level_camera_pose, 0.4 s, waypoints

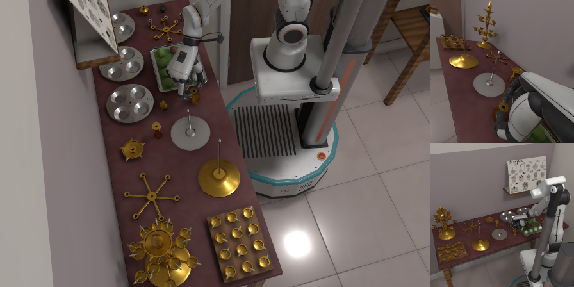R -83 1308 918, 21 95 -21, -62 -4 -78, 9, tips 24 44 154, 25 85 156, 9 64 89, -14 60 80, -31 60 72. Base. Camera 1358, 0 88 47, 100 0 0
R479827480521595479438496422009t500500500i500500500m500500500r500500500l500500500 B500500500

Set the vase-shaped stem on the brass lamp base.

R480816477521596479440496420000t500508497i501491496l501500500
